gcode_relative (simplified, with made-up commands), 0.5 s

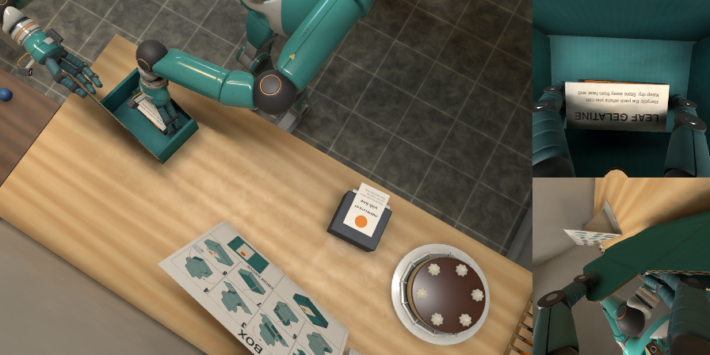R 605 -68 220, -2 89 -45, -38 -42 -83, 63, tips 0 -40 146, 12 40 147, -12 40 147. L 526 -3 16, 32 1 -95, -1 -100 -1, 126, tips 0 80 143, 12 -78 144, -12 -81 143. Base. Camera 618 508 1105, -15 -15 -98, -68 74 -1

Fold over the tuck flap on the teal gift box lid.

T1 G91 G1 X-11.9 Y-0.2 Z-2.8 A-2.8 B-17.6 C10.0 S54.4
T1 M100 (thumb) 0.0 9.2 -0.9
T1 M100 (index) 0.0 -6.0 0.1
T1 M100 (middle) 0.0 -7.2 0.0
T2 G91 G1 X-0.2 Y0.3 Z-0.3
T2 M100 (thumb) 0.0 1.5 -1.8
T2 M100 (middle) 0.0 2.8 0.4
M100 (base) -0.1 0.3 0.0
